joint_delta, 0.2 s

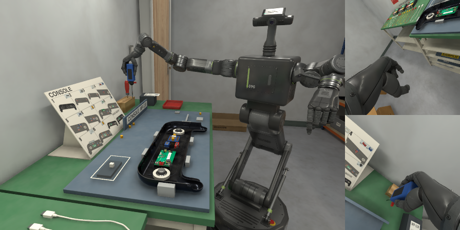R joints 98 77 -64 70 -124 92 -143, 446 -673 266, -1 2 -100, 60 -80 -2, 36, tips 17 19 125, 22 70 125, 4 70 125, -12 70 121, -28 83 110. L joints -18 114 23 128 76 -54 59, 420 308 167, 0 0 -100, -100 -1 0, 25, tips 15 -19 124, 15 -74 125, 7 -44 74, -10 -40 66, -21 -39 60. Torso joints 273. Base. Camera 1214 392 428, -70 -64 -32, -68 74 1

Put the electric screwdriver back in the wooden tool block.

R504492503401468463460485t501541484i499478493m501488496r500491498l500500500 L500500500500500500500501t500500500i499499500m500500500r500500500l500500500 B500500500
